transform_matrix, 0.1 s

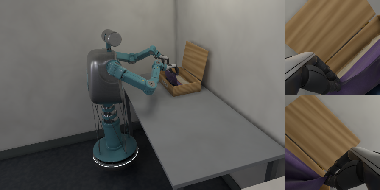R 635 -145 184, 51 0 -86, 86 0 51, 0, tips 14 42 124, 21 50 125, 2 46 125. L 636 106 171, 11 -1 -99, -99 3 -11, 0, tips 15 -40 125, 21 -51 126, 2 -49 125. Base. Camera -161 -1946 963, 22 87 -44, 95 -29 -8
right matrix: 0.002 0.863 0.506 0.635 1.000 -0.001 -0.001 -0.145 0.000 0.506 -0.863 0.184; gripper: 0.000; thumb: 0.014 0.042 0.124; index: 0.021 0.050 0.125; middle: 0.002 0.046 0.125
left matrix: -0.034 -0.993 0.114 0.636 -0.999 0.033 -0.006 0.106 0.003 -0.114 -0.993 0.171; gripper: 0.000; thumb: 0.015 -0.040 0.125; index: 0.021 -0.051 0.126; middle: 0.002 -0.049 0.125
base: 0.000 0.000 0.000

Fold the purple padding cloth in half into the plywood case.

right matrix: 0.002 0.864 0.504 0.631 1.000 -0.001 -0.002 -0.145 -0.001 0.504 -0.864 0.181; thumb: 0.019 0.070 0.110; index: 0.020 0.033 0.117; middle: 0.005 0.037 0.120
left matrix: -0.033 -0.993 0.111 0.632 -0.999 0.033 -0.005 0.105 0.002 -0.111 -0.994 0.168; thumb: 0.019 -0.073 0.111; index: 0.019 -0.030 0.116; middle: 0.005 -0.039 0.120
